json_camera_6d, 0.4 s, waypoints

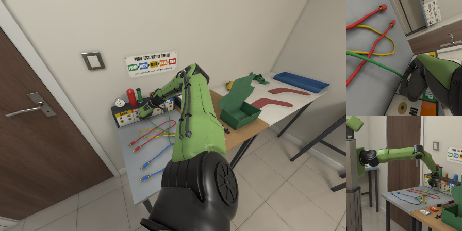R -192 11 815, -17 35 92, -86 40 -32, 0, tips 18 36 107, 19 55 109, 7 45 63, -10 43 56. Base. Head -69 40. Camera 572, 0 -76 -64
{"arm": {"position": [-0.192, 0.011, 0.815], "rotation": [0.479, 0.846, -0.235, -0.860, 0.400, -0.317], "gripper": 0.000, "thumb": [0.018, 0.036, 0.107], "index": [0.019, 0.055, 0.109], "middle": [0.007, 0.045, 0.063], "ring": [-0.010, 0.043, 0.056]}, "base": [0.000, 0.000, 0.000], "head": [-1.199, 0.700]}

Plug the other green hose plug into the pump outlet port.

{"arm": {"position": [-0.190, 0.003, 0.803], "rotation": [0.491, 0.834, -0.250, -0.839, 0.376, -0.393], "gripper": 0.015, "thumb": [0.017, 0.026, 0.107], "index": [0.017, 0.068, 0.108], "middle": [0.007, 0.043, 0.074], "ring": [-0.010, 0.041, 0.065]}, "base": [0.000, 0.000, -0.001], "head": [-1.198, 0.700]}
